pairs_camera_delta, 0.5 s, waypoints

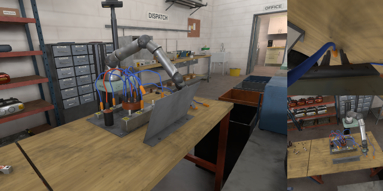R 342 75 1163, 49 87 0, 6 -4 100, 30. Base. Camera 444, -5 -96 -29

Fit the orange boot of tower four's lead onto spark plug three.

position x=+0 y=+0 z=+0 grip=-30 | base forward=+0 left=+0 turn_left=+0.0
